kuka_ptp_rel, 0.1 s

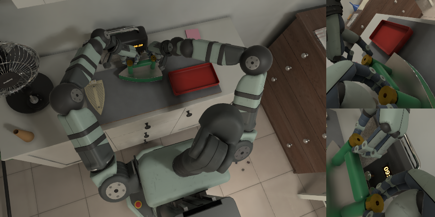R joints 140 17 39 103 25 -10 -33, 546 -63 144, 0 -2 -100, 85 53 -1, 22, tips 13 22 104, 20 57 105, 5 56 105, -9 34 52. L joints 126 15 37 75 2 -55 -83, 550 47 144, -1 0 -100, 6 100 0, 20, tips 11 -22 104, 20 -55 105, 5 -54 104, -8 -34 53. Torso joints 630. Base. Camera 42 139 1016, 28 -18 -94, -30 -95 10

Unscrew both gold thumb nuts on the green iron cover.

R: PTP_REL {A1 -1.69, A2 0.06, A3 -1.28, A4 -4.37, A5 -4.80, A6 -8.51, A7 -10.10}
R: GRIP(6.4)
L: PTP_REL {A1 2.31, A2 1.39, A3 0.98, A4 5.86, A5 3.96, A6 9.90, A7 8.91}
L: GRIP(5.3)
L: SET_thumb({thumb_x 0.6, thumb_y -1.6, thumb_z 0.0})
L: SET_ring({ring_x 0.0, ring_y 0.0, ring_z -1.5})
